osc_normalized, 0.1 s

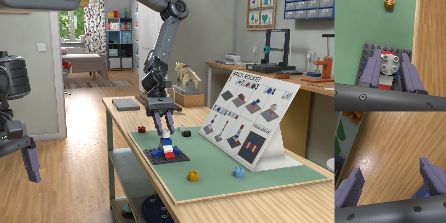R 532 -311 933, 7 10 -99, 22 -97 -8, 94. L 393 249 903, 64 -32 -69, -44 -90 0, 30. Base. Camera 1183 -525 1235, -69 68 -23, 70 71 0

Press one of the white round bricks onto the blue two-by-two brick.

[0.000, 0.000, 0.000, 0.000, 0.000, 0.000, -1.00, 0.000, 0.000, -0.008, 0.000, 0.000, 0.000, 1.00, 0.000, 0.000, 0.000]
